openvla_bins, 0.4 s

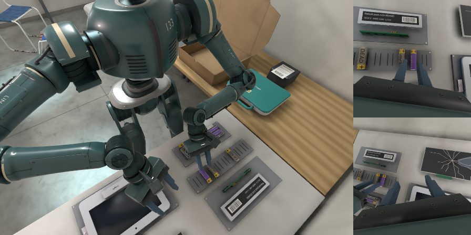R -27 229 505, 49 73 49, -50 69 -53, 66. L 108 183 686, 23 90 38, -91 34 -25, 27. Base. Camera 722, 1 -60 -80

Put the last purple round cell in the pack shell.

128 128 128 128 128 128 154 127 139 122 126 106 101 62 128 128 128
